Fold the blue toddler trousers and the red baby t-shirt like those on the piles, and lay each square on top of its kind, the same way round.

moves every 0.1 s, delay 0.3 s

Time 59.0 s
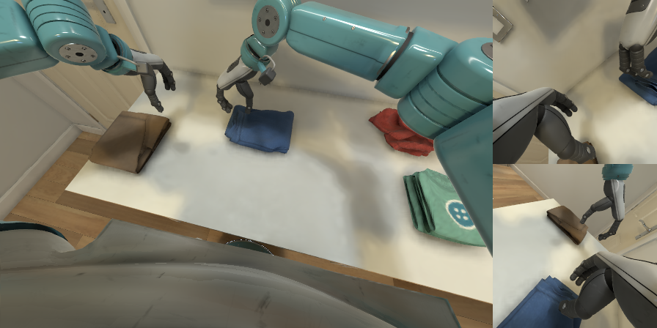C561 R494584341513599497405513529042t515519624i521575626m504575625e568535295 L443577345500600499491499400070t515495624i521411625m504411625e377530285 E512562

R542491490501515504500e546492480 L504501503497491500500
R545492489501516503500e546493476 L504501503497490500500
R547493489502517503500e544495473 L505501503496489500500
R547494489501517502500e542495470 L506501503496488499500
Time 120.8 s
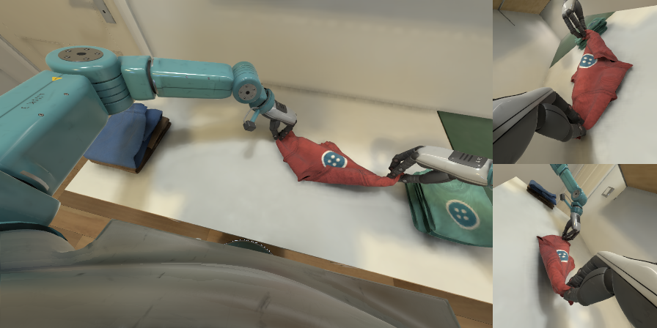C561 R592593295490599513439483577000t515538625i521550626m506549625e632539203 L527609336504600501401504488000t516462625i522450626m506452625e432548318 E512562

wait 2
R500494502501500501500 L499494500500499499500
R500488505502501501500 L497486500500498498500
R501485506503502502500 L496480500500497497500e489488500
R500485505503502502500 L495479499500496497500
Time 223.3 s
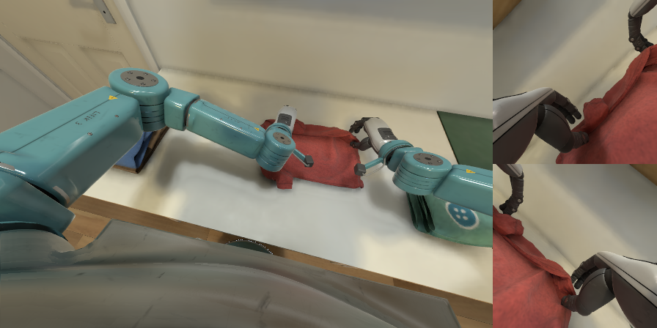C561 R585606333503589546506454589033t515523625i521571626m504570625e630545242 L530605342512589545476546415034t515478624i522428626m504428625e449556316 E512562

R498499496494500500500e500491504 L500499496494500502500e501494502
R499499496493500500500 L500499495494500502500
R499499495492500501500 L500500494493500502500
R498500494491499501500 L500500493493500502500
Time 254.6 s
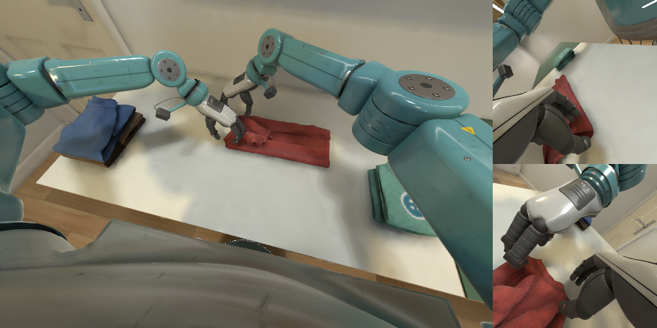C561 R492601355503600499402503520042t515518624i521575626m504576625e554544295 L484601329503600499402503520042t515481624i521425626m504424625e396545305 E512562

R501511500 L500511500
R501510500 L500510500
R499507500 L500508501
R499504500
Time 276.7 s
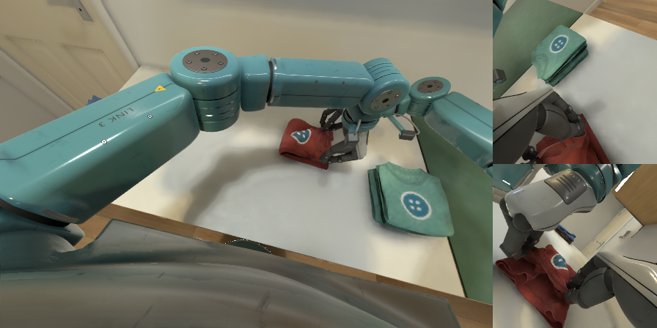C561 R562602340459591508411458518000t514537625i521549625m502550625e614557266 L556602310457590509412456518000t512459625i521455624m507448626e486542305 E512562

hold
hold
hold
hold
hold
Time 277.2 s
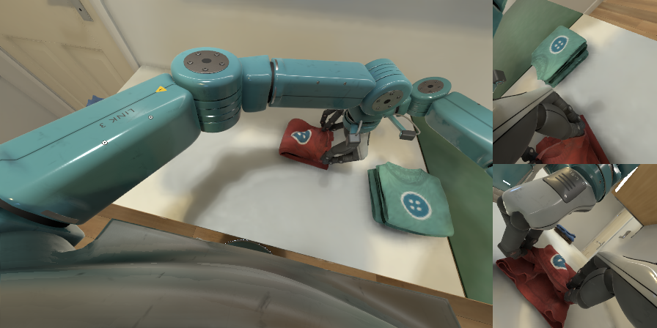C561 R562601339459591508411458518000t514537625i521549625m502550625e614557266 L557602310457590509412456518000t512459625i521455624m507448626e486542304 E512562

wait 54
Rt505531485i497480490m503491495 Lt507468484i498514492m498510494
Rt502513494i499497498m502503498 Lt505488494i500496500m498499497
Rt501492499i500516501m501514500 L501500500499500500500t504512500i501480502m498487500
R500500500500500499500t501484500i500521501m501516500 L501500500499500499500t504520500i500473502m498482500
R501499500t501481501i500521500m501517500 L501499499t505524500i499476500m498483500
R502499500500500498500t500489501m501511500 L501499500500500498500t501514500i499488500m499490500
R502499499500500498500i500504499 L502499499500500498500t500504500i500497500m500497500
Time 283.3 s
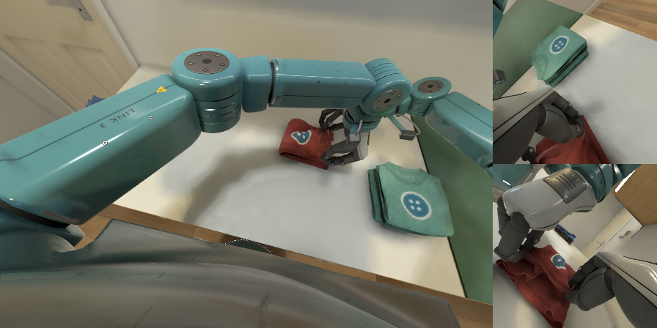C561 R562602339459591508411458518008t515535623i521557626m503559625e614557266 L557602310457590508412456518005t513462624i522444625m505440625e486542304 E512562

R502499499499500497500 L502499499500500497500
R503499499499500497500t500501500 L503499499499500497500
R504498500499500496500 L504499499499500496500
R506498499499500494500 L506498499499500494500
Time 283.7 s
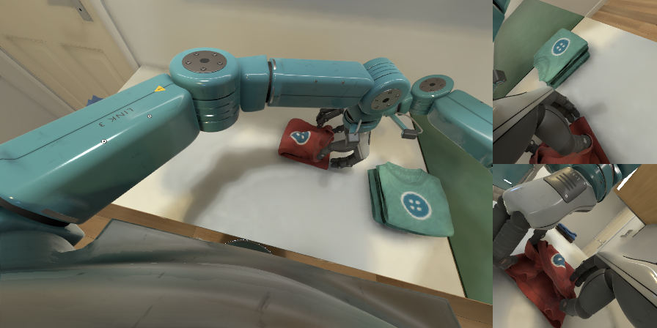C561 R563601339462592508410461519037t515520625i521573625m504573625e615556266 L558601309460591508411459518038t515480624i521427625m504427625e485542305 E512562

R507497498499500492500 L507498498498500491500
R509498497498500490500 L508498498497500489500
R511497497498500490500e504485501 L509498497497500488500
R513498497497500489500 L511497497497500487500
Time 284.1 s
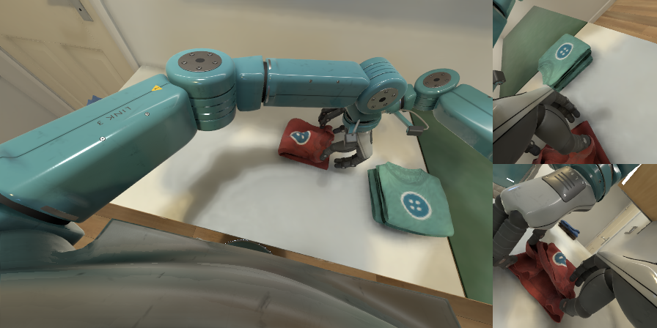C561 R566601339469595506407468519036t515521625i521572625m504573625e615554266 L560601309467594507408466519037t515479624i521427625m504427625e484543306 E512562

R514497497497500489500 L512496497497500487500
R514498497497500489500 L512497497497500487500
R514498497498500490500 L511496497498500487500
R513497497499500492500 L508496496498500491500
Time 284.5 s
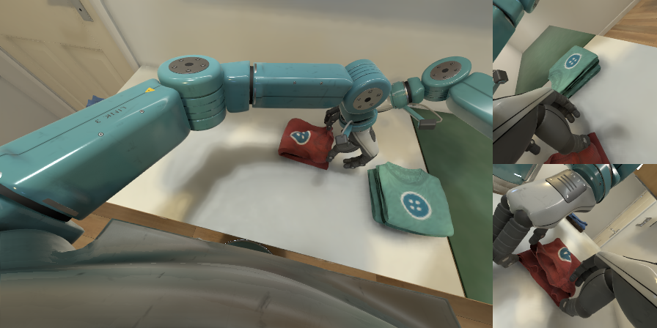C561 R571600338484599503403483520036t515521625i521572625m504573625e617549266 L565600308484599503403484520037t515479624i521427625m504427625e479546309 E512562

R510495498499500495500 L504494497499499496500
R508492499499500497500 L502492497
R506490500499501498500 L501490498
R504488501 L500489497500499500500e499491503
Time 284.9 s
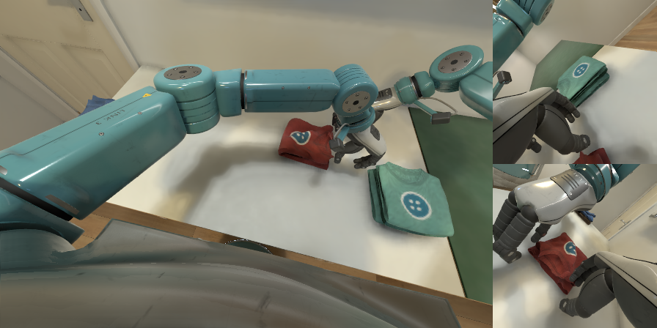C561 R577599336496600501402496520036t515521625i521572625m504573625e618545266 L569598306499600500402499520037t515479624i521427625m504427625e475550310 E512562

R503488501500501499500 L500489497e499490503
R503489501500501499500 L500489498500499500500
R502489501500501499500 L500490498500499500500
R501490501 L499491498500499500500
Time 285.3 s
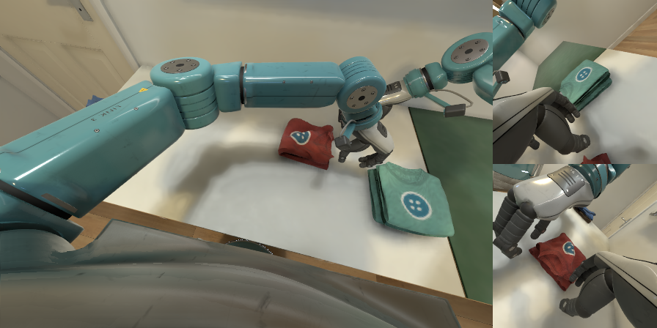C561 R580594336499600500402499521036t515521625i521572625m504573625e618542265 L570593305500600500402500519037t515479624i521427625m504427625e475547310 E512562

R501492501500501500500 L499493498500499500500
R501495501 L500496499500499500500
hold
hold
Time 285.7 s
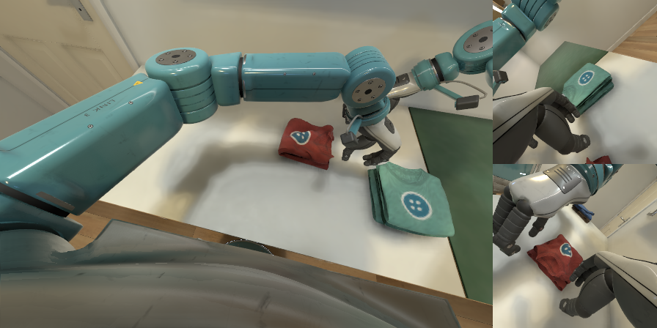C561 R580590337500600500403500523036t515521625i521572625m504573625e619540265 L570589304500600500401500517037t515479624i521427625m504427625e475544311 E512562

L500500500
R500500500500501500500t500497500i500503500m500503500 L499499500
R500499501500504500500t500491500i500508500m500508500 L492496500e492492505
R500498501500507500500t500486500i500513500m500513500 L484493500500499500500e484485509
R499497502500509500500i500511500 L480491500e480486510
R499498501500510500500 L479490499
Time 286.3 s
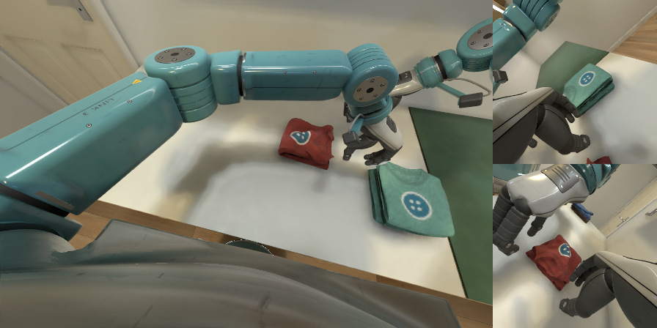C561 R581589337500600500403500524037t515521625i521573625m504573625e619540265 L569589304500600500401500516037t515479624i521427625m504427625e475544311 E512562

R500498502500511500500 L477491500500499500500
R500498502500511500500e505494493 L476491500
R499498501500510500500 L474491501499498500500
R499498501500510500500 L472492501
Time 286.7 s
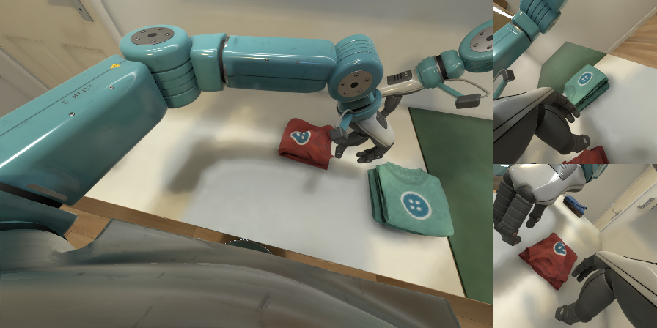C561 R580588337500600500406500535063t515508625i521586625m504586625e620539263 L562585304500600500401500516037t515479624i521427625m504427625e467539315 E512562

R499498501500511500500 L469493502500498501500
R499498501500512500500 L466494502500498501500
R499498501500512500500 L464494503500498500500
R499499501500512500500 L462495503500498500500
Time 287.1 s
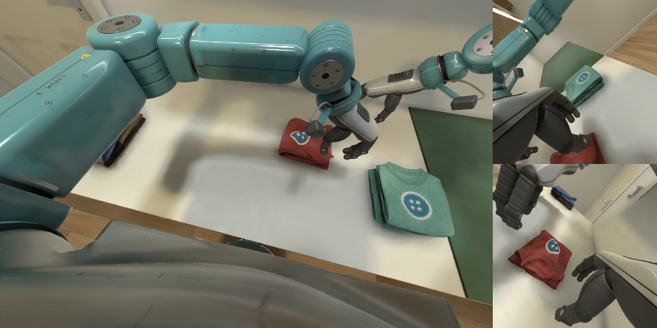C561 R580587338500600500413500549064t515507625i521587625m504586625e622537261 L551581304501600500401501513037t515479624i521427625m504427625e456537318 E512562

R499499501500513500500 L461495504500497501500
R498499500500514500500 L460495504499497501500
R498499500500514500500 L459496505499497500500
R497500500500514500500 L459497505500497500500
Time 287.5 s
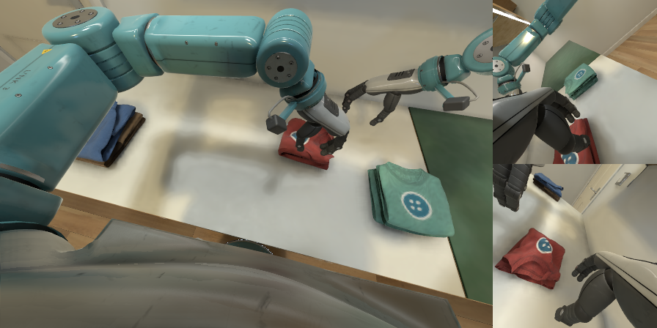C561 R580586338500600500423500564064t515507625i521587625m504586625e624536258 L536579305501600501401501510037t515479624i521427625m504427625e441536320 E512562

R497499500500515500500 L460498505500497501500
R497499500500516499500e501492498 L462499505500497501500
R497499500499516499500 L464500505500497500500
R496499500499516500500 L465500505499496500500
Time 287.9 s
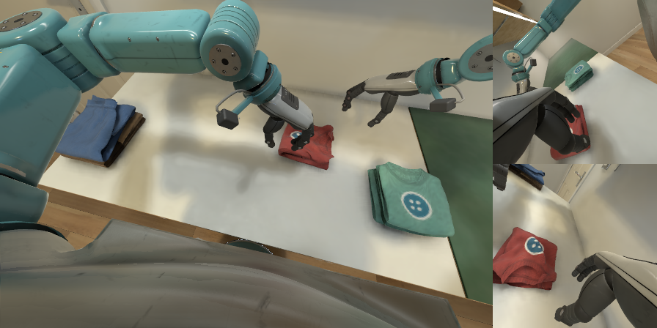C561 R579586338500600500438500578064t515507625i521587625m504586625e625535256 L518577307501600500400501505037t515479624i521427625m504427625e423537318 E512562

R496500499499517500500 L467500505499497501500
R495500499499518500500 L469500506500497501500
R495500499498518499500 L472501505500497500500
R495500499498518500500 L473501505500497500500
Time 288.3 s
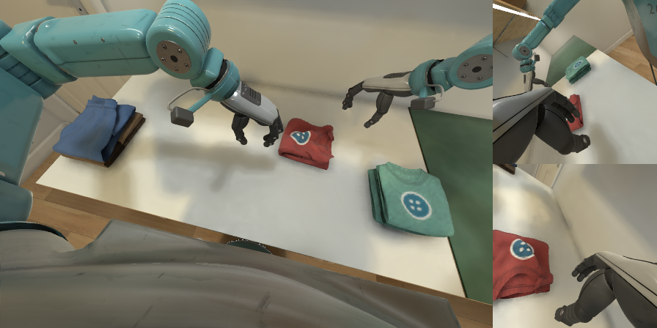C561 R578586339501600499455502589064t515507625i521587625m504586625e625532256 L505577308501600501400501501037t515479624i521427625m504427625e407537312 E512562

R495499499499519500500 L475501504500498501500e478496484
R495499499499519500500e495494508 L477500504500498501500
R495500498498519500500 L479500504500498500500
R496501498498519500500 L481501504500498500500
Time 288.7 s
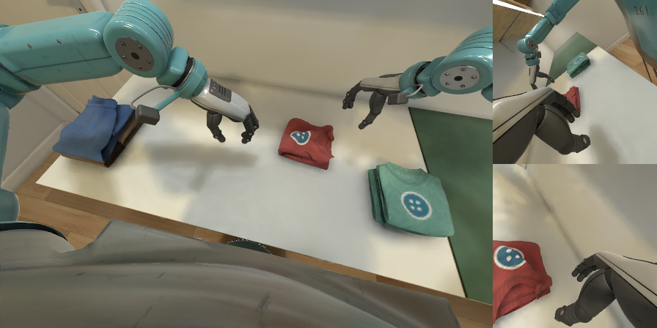C561 R576586338501600496483504598064t515507625i521587625m504586625e624531258 L490577311501600500400501496037t515479624i521427625m504427625e395538305 E512562

R496500498498519500500 L488501502
R496500498498519500500
R495500498498519500500 L500500501500499500500
R495501497499519501500
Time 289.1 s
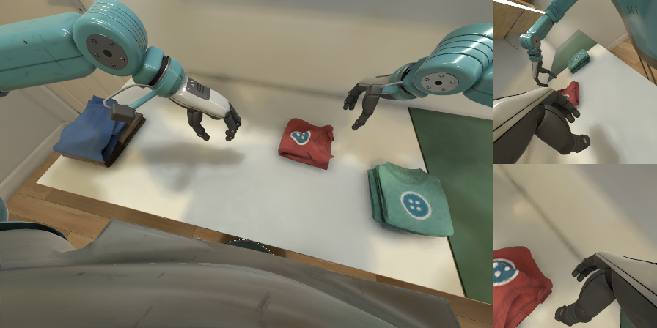C561 R574586337499600494511506599064t515507625i521587625m504586625e621530262 L481578312500600500400500493037t515479624i521427625m504427625e387537298 E512562

R495501496499520501500e491497512
R495501496498519501500e490496512
R495501496498518500500e490497512
R496502495499518500500
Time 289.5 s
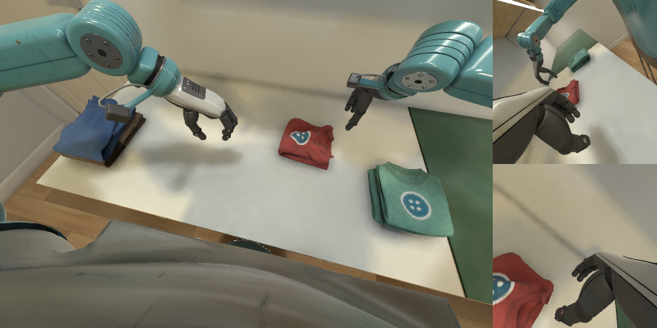C561 R572586336497600492538508592064t515507625i521587625m504586625e618530267 L480578313500600500400500492037t515479624i521427625m504427625e386537297 E512562

R496503495499518501500
R495502495499518501500 L500500500
R495502495499517501500
R496502495499517501500
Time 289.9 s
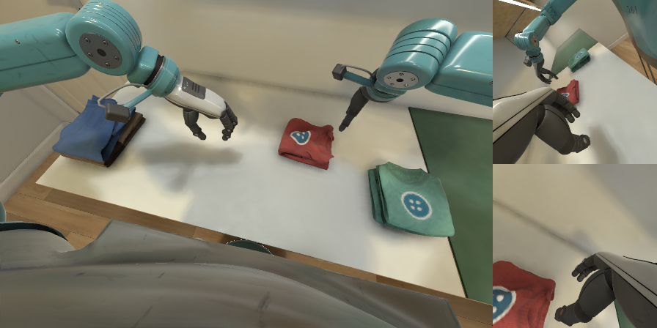C561 R570586334494599492562510578064t515507625i521587625m504586625e614528271 L480577312500600500400500492037t515479624i521427625m504427625e386537297 E512562

R497503495499516501500
R496503495499515501500
R497502496499515501500e492500507
R497502496499515501500e493499506
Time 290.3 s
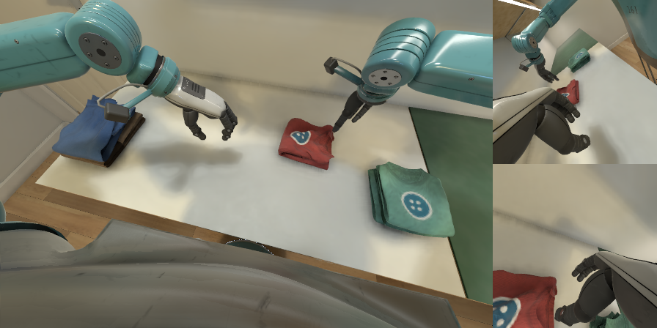C561 R568587332490599493579513560064t515507625i521587625m504586625e610529275 L480577312500600500400500492037t515479624i521427625m504427625e386537297 E512562

R498503496499514501500e494500505
R497504496500514501500e494498505
R498504497500513501500e493494505
R498504497500512501500e496496503
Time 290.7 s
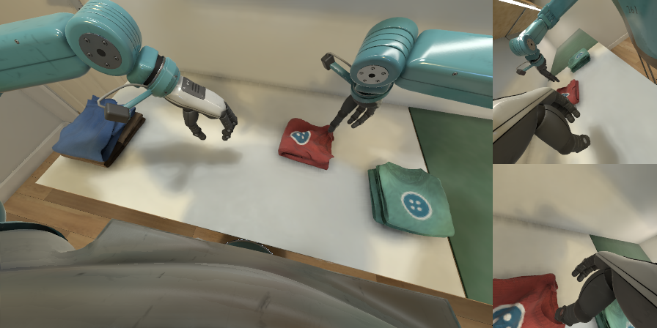C561 R566588330487599494589514543064t515507625i521587625m504586625e607530278 L480577312500600500400500492037t515479624i521427625m504427625e386537297 E512562

R498505497500512501500e495501504
R499507497499512501500e495504504
R499507498499511501500e495500504
R498507497500511501500e496497503
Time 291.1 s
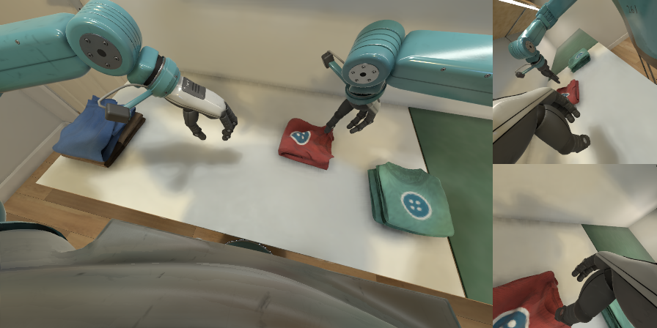C561 R565590329484599497596516522064t515507625i521587625m504586625e605529280 L480577312500600500400500492037t515479624i521427625m504427625e386537297 E512562

R498507497500511501500e496497503
R499508497500510500500
R499508498500510500500
R499508498500510501500
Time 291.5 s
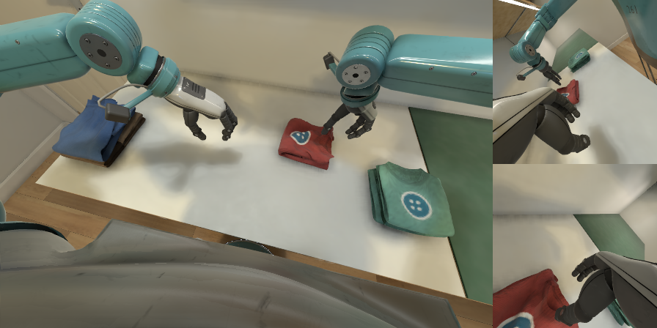C561 R564593327482598499598518505064t515507625i521587625m504586625e603529281 L480577312500600500400500492037t515479624i521427625m504427625e386537297 E512562

R499508498500509501500
R499508497500509501500
hold
R500502500500502500500
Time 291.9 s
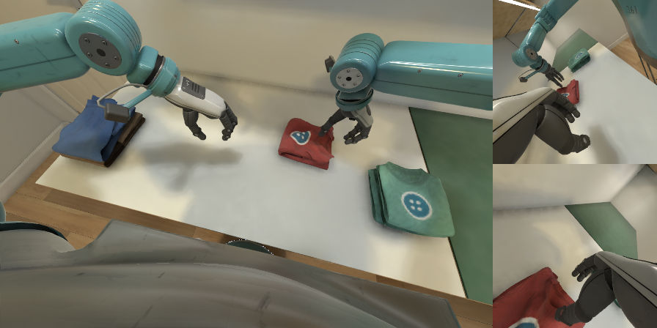C561 R564596327482598502598518490064t515507625i521587625m504586625e601530282 L480577312500600500400500492037t515479624i521427625m504427625e386537297 E512562

hold
R500500500
R500500500
R500502500500501499500
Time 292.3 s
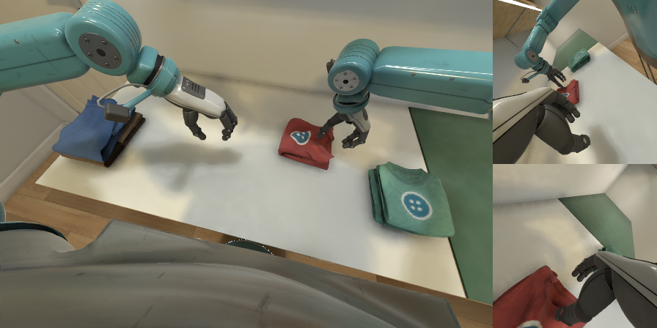C561 R564598326481598503596519482064t515507625i521587625m504586625e601532283 L480577312500600500400500492037t515479624i521427625m504427625e386537297 E512562

R500506499500502499500
R499509499500503499500
R499510499500503499500
R498511499500504498500
R498512499499504498500
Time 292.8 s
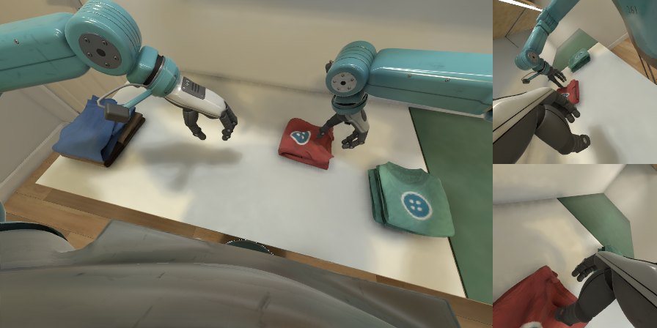C561 R564599326482598504596518480064t515507625i521587625m504586625e600533283 L480577312500600500400500492037t515479624i521427625m504427625e386537297 E512562

R498511499499504498500
R499510499500504498500
R499509499500503499500
R499507500499502499500
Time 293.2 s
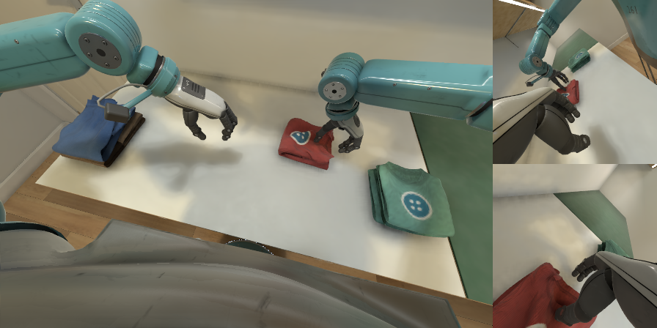C561 R563604325485599504596516475064t515507625i521587625m504586625e598535284 L480577312500600500400500492037t515479624i521427625m504427625e386537297 E512562

R500504500
R500501500
hold
hold
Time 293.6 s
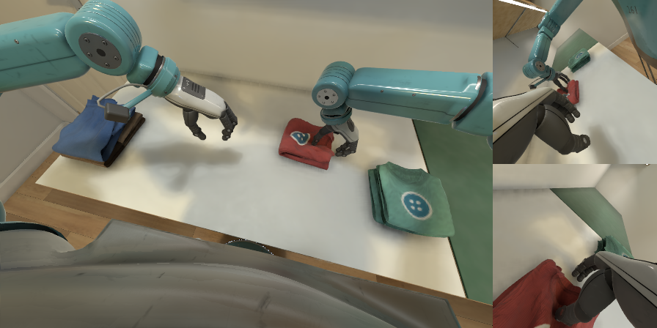C561 R563608325487599504595514471064t515507625i521587625m504586625e596538286 L480577312500600500400500492037t515479624i521427625m504427625e386537297 E512562

hold
R499500500t500506500i500495500m500495500
R498500501501500501500
R497500501i500495500m500495500
R497500501501500502500t500504500i500495500m500495500
R497500501t500504500i500495500m500495500
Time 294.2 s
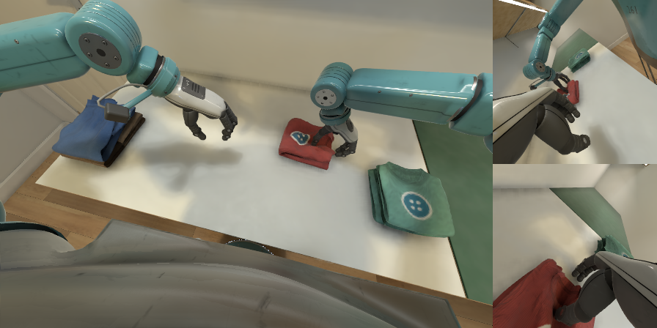C561 R563608325487599504595513470064t515507625i521587625m504586625e596538286 L480577312500600500400500492037t515479624i521427625m504427625e386537297 E512562

R497500501500500502500t500504500i500495500m500495500
R497501501500500502500t500504500i500495500m500496500
R497501501501500502500t500504500i500495500m500496500
R498500501501501503500t500504500i500495500m500496500
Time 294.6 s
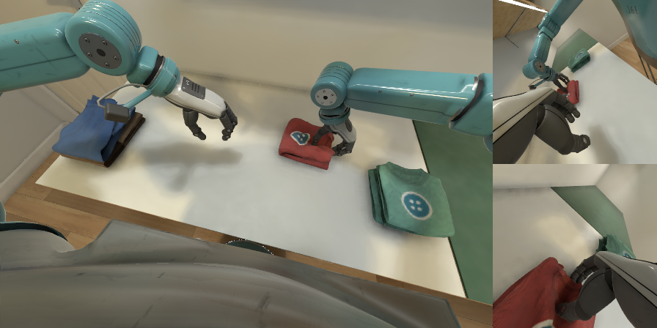C561 R561608326485599505594516471049t515514625i521579625m504578625e596538286 L480577312500600500400500492037t515479624i521427625m504427625e386537297 E512562

R498500501501500503500t500504500i500495500m500496500
R497500501501500503500t500505500i500495500m500496500
R497500501501500503500t499505500i500495500m500496500
R497500500501500504500t499505500i500495500m500496500
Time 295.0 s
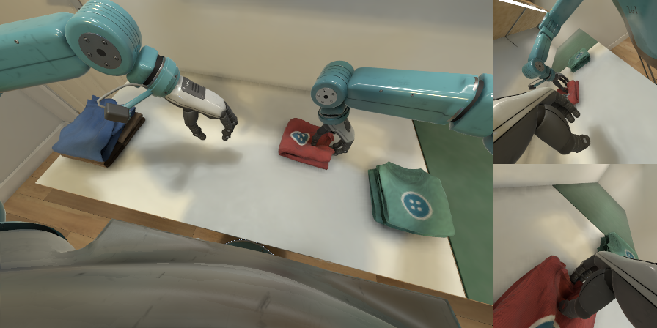C561 R560608326482598506594519470039t516519625i521573625m505573625e597539285 L480577312500600500400500492037t515479624i521427625m504427625e386537297 E512562

R497500500501500504500t500505500i500495500m500496500e504497497
R498500501502500505500t500505500i500495500m500496500
R498500501502500505500t500505500i500495500m500496500
R498501501502500507500t500505500i500495500m499495500
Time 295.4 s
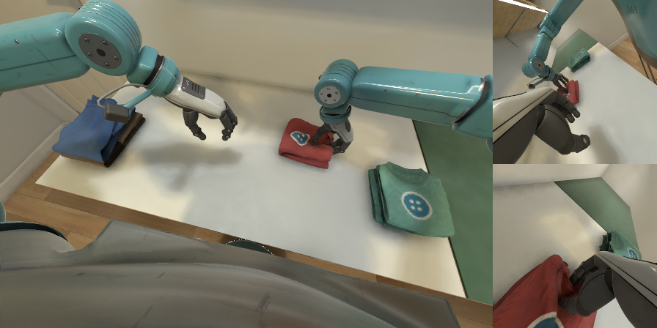C561 R559608326477597507593524471028t515524625i521567625m505568625e598539284 L480577312500600500400500492037t515479624i521427625m504427625e386537297 E512562

R498501501502500508500t500505500i500494500m499495500
R499501500503500510500t500506500i500494500m500495500
R498501500504500511500t500506500i500494500m500495500
R499502500505500514500t500506500i500493500m500495500
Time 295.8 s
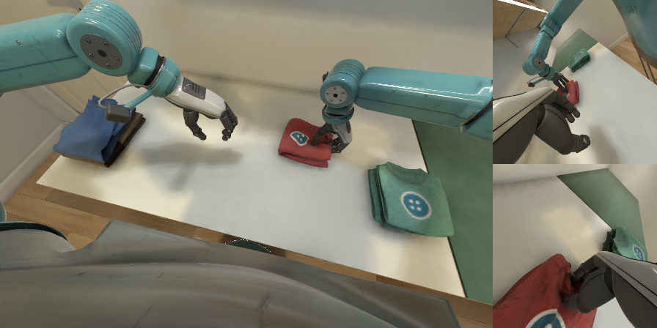C561 R557608327469595510590532472017t515530625i521561626m504563625e601539283 L480578313500600500400500492037t515479624i521427625m504427625e386537297 E512562

R500502500505500516500t500507499i500493499m500495500
R500501500503500511500t500508499i500492498m500494500
Rt500504499m500494500
R500501500501500503500i499497499m500494499
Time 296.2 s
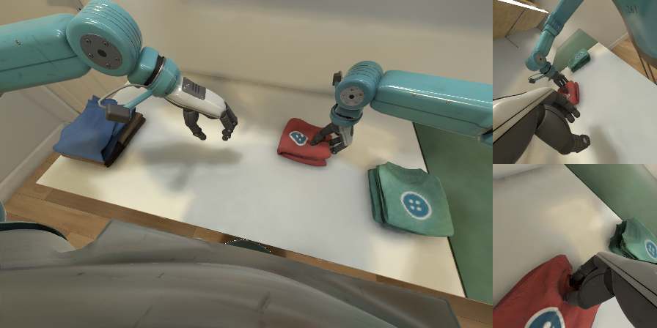C561 R556608327454588515584548474007t515535625i522555627m504558626e607541278 L480578312500600500400500492037t515479624i521427625m504427625e386537297 E512562

R501501500502500505500i499497499m500493499
R501500500502500505500t501513496i499493497m500497498
Rt503526491i498485494m501494496
Rt504537484i497478490m501491494
